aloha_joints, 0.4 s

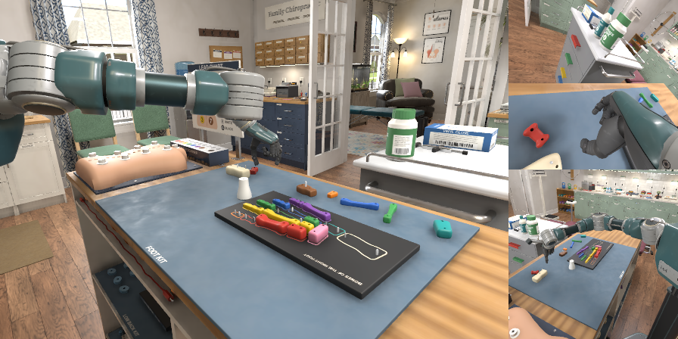R joints 66 71 -73 84 47 -88 108, 521 -546 75, 8 1 -100, -3 -100 -1, 34, tips 15 13 124, 15 80 125, 6 43 74, -10 40 66, -21 39 60. Torso joints 722. Base. Camera -478 -523 362, 95 2 -30, 1 -100 -4
[1.145, 1.247, -1.280, 1.459, 0.813, -1.543, 1.885, 0.35, 0.015, 0.013, 0.124, 0.015, 0.080, 0.125, 0.006, 0.043, 0.074, -0.010, 0.040, 0.066, -0.021, 0.039, 0.060, 0.722, 0.000, 0.000, 0.000]

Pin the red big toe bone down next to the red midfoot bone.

[1.255, 0.871, -1.291, 1.012, 0.768, -1.701, 1.890, 0.36, 0.016, 0.013, 0.124, 0.015, 0.080, 0.125, 0.006, 0.043, 0.074, -0.010, 0.040, 0.066, -0.021, 0.039, 0.059, 0.722, 0.000, 0.000, 0.000]
